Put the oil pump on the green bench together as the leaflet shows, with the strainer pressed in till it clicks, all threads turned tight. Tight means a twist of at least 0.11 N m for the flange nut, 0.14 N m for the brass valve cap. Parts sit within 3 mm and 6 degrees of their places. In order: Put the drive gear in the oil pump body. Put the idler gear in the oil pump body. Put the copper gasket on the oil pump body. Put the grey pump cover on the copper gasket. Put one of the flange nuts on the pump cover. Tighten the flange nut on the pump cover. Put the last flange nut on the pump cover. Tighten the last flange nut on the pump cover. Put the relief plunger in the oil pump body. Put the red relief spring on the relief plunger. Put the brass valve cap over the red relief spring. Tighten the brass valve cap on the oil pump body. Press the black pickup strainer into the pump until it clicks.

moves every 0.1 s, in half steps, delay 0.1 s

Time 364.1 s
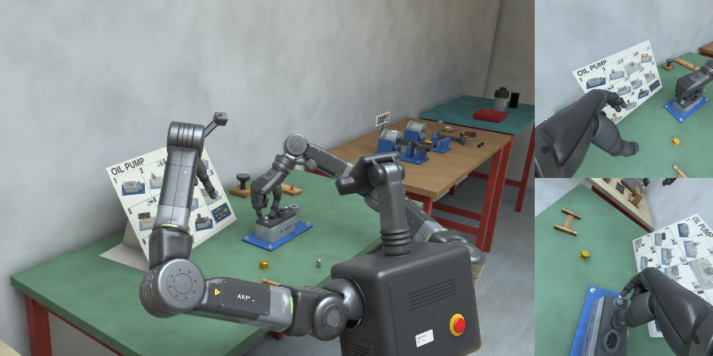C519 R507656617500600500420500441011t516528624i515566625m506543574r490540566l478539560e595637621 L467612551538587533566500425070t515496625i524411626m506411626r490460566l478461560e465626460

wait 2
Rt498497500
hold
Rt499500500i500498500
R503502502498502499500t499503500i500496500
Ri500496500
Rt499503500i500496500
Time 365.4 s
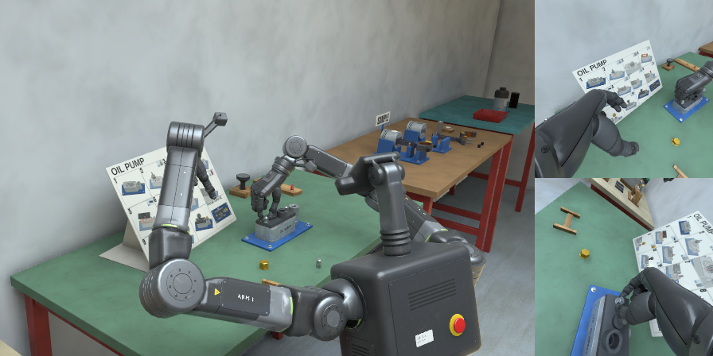C519 R507657617500600500419500441003t516534624i516561626m506544574r490540566l478539560e595637622 L466612551538587533566500425070t515496625i524411626m506411626r490460566l478461560e465626460

Rt500505500
hold
R501498498500504500500t502516494i503483494m500500498r500500498l500500498
R501498498500508500500t504531484i506467484m500500497r500500497
R502498497500512500500t506542473i509458474m500500497l501500497
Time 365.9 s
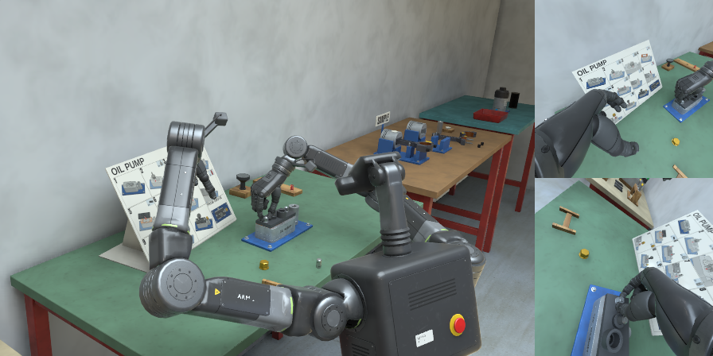C519 R507657617501600500418500443000t516537625i516560625m506544573r490540565l478539559e596637622 L467612551538587533566500425070t515496625i524411626m506411626r490460566l478461560e465626460

R504496498499516502500i508460475m500500497r500500497
R504496498499522502500t506541475m500500497r500500497l501501497
R502496497502528501500m500500497
R501496498502530501500m500500497r500500497l500500498
R501496498500530500500m500500497l500500498
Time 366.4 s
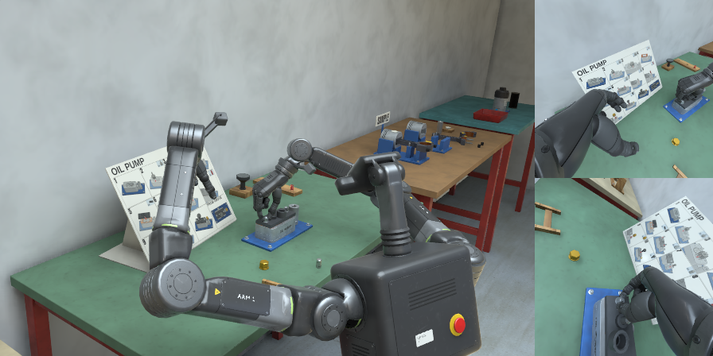C519 R507658617500600500409500460000t514539624i516559625m507544569r490540561l479540555e600637624 L467612551538587533566500425070t515496625i524411626m506411626r490460566l478461560e465626460

R502496501500532500500m500500497r500501497l500500498
R502496501500532500500
R502496501500532500500t511541475m500500497r500501498l500501498e516478499
R502496501500530500500
R502496501502520501500
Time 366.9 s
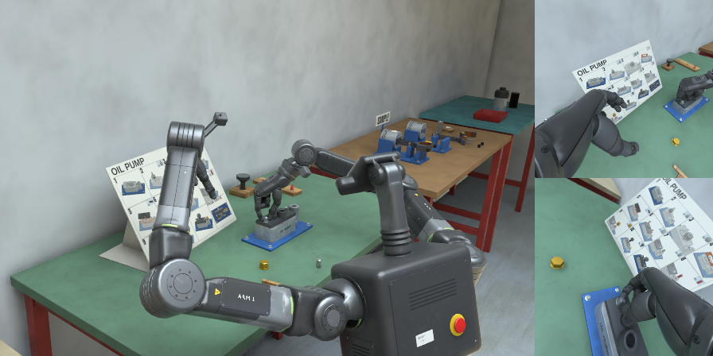C519 R507658616500600499401500486000t510539623i517559625m507544565r490541558l478541552e604634624 L467612551538587533566500425070t515496625i524411626m506411626r490460566l478461560e465626460

Rt514541475i508462476m500501499r500501499l500501499
hold
hold
R502496504500510500500t516541474i508462477r499501499
R502496504500520500500
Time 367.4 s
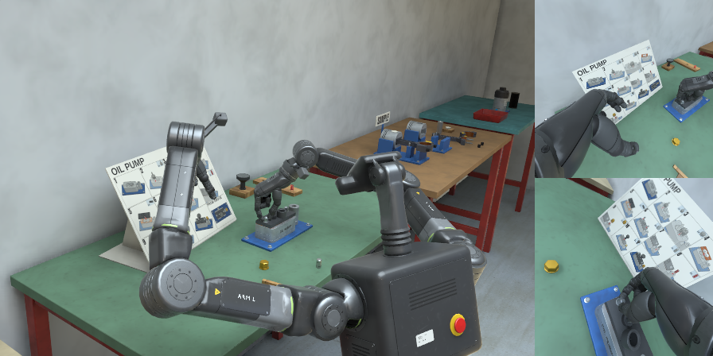C519 R507658616500600499400500493000t509539623i517558624m507545563r490542556l478542551e606632624 L466612551538587533566500425070t515496625i524411626m506411626r490460566l478461560e465626460

hold
R502496504502506501500
hold
Rt518541474i508463477r500501500
Rt514533484i505470485
R502496504500502500500t505512496i501489496r500500499
Rt500499500i500501500r500499500
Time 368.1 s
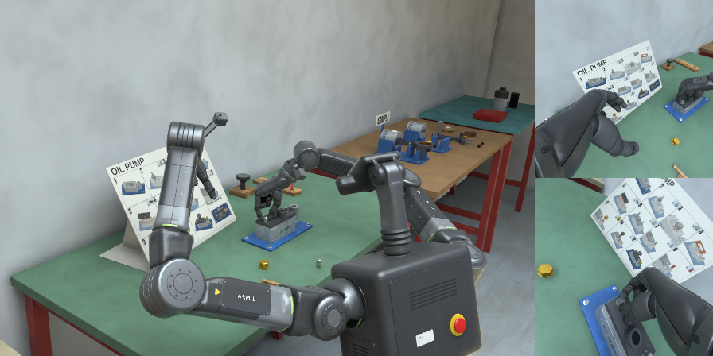C519 R507658616500600499400500501000t509539623i517558624m507545563r490543556l478542551e607631624 L467612551538587533566500425070t515496625i524411626m506411626r490460566l478461560e465626460

Ri500502500
R504496505501498498500t501499500i500502500
Rt501499500i500502500
R504494498500500500500t501494500i499505500m500499502r500500501l500499501
R504478498t503492500i499507500m500499505r500498503
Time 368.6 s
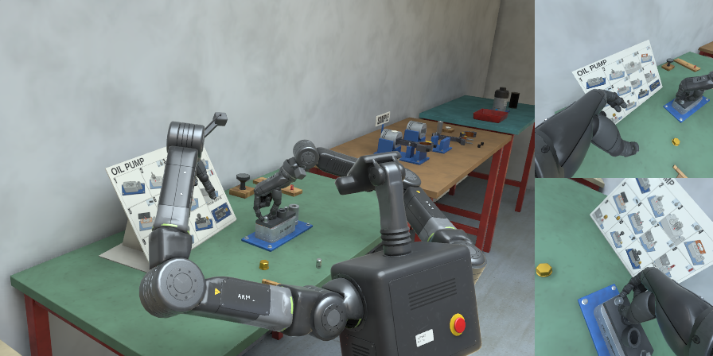C519 R507657617500600499400500501002t509536624i517562625m507545563r490542556l478542551e606631624 L466612551538587533566500425070t515496625i524411626m506411626r490460566l478461560e465626460

R503460500t504494500i499505500m500500506r500499506l501498505
R501450498t504497500i499501500m500500506r500499504l501499503
R501454498t503499501i499497501m500500506r500500503l501498504
R503468500m500499504r500500502l501498503
Ri500498500m499500503r500500502
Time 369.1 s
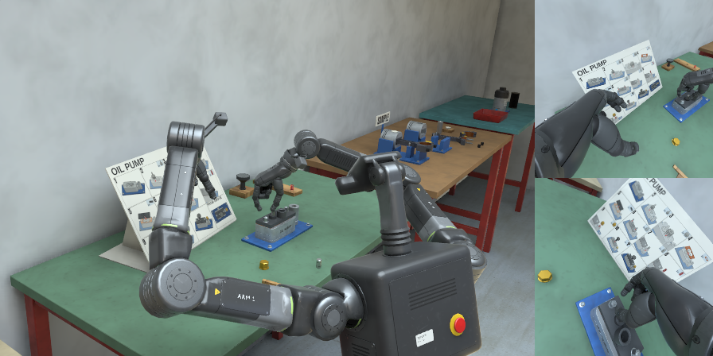C519 R507649617500600499400500501011t514529624i515567625m507544571r490540561l478540555e605627622 L467612551538587533566500425070t515496625i524411626m506411626r490460566l478461560e465626460

Rr500500502l500500502
Rr500500502
R505498496t501498500i500502500m500500501r500500502
R520496482493500500500t501496500i500503500r500500502l500501501
R539496466484500501500t500497500
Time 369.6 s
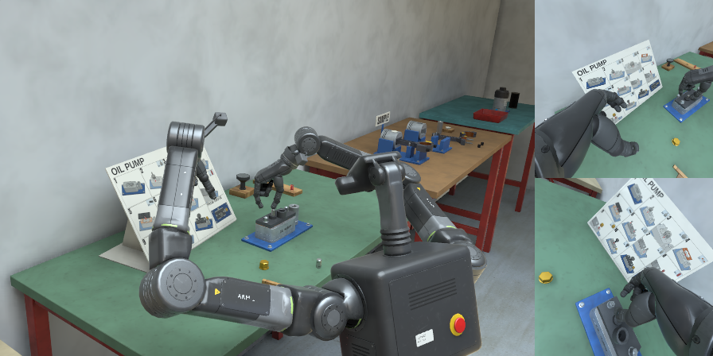C519 R508647616500600499400500501012t515528625i515566625m506544574r490540565l478539558e605627622 L466612551538587533566500425070t515496625i524411626m506411626r490460566l478461560e465626460

R562502448476500500500e552514520
R575510433468500500500e564524524
R581520428466500500500e569532524
R581528425466498500500e570542523
R577538430468498500500e565548519
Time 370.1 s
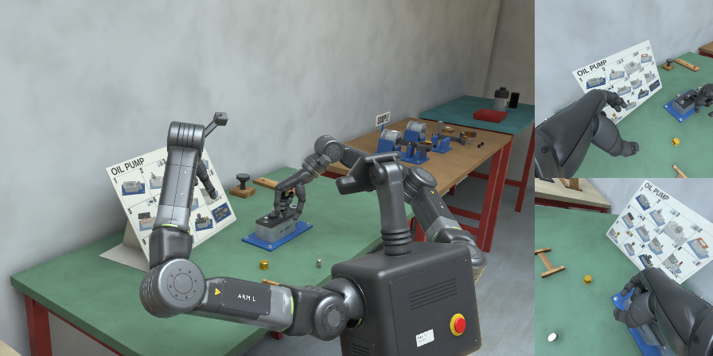C519 R524650600499597475400500501015t515526625i516568625m506544575r490540566l478539559e619631627 L467612551538587533566500425070t515496625i524411626m506411626r490460566l478461560e465626460

R576542431470500501500e564548514
R570548437473500500500e562548510
R561546445477498498500e557542506
R547540455484498498500
R532530469488500499500
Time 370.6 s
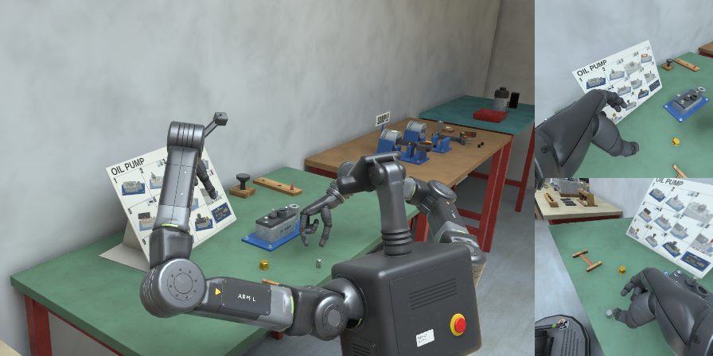C519 R542662583500589454400500500015t515526625i516568625m506544575r490540566l478539559e636643630 L467612551538587533566500425070t515496625i524411626m506411626r490460566l478461560e465626460

R518514486
R508502496
hold
hold
R503514500500498500500
R504530501
